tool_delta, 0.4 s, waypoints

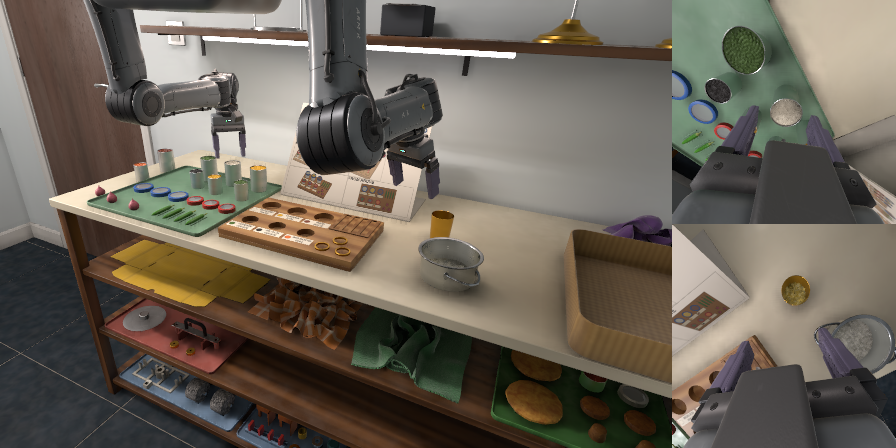R 197 330 910, 25 94 23, 66 0 -75, 94. L -327 378 1289, 0 100 0, 92 0 38, 70. Base. Camera 1289, 1 43 90, 100 -3 0

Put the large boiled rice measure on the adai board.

R498500500500500500500 L500498500500500500500 B504496500
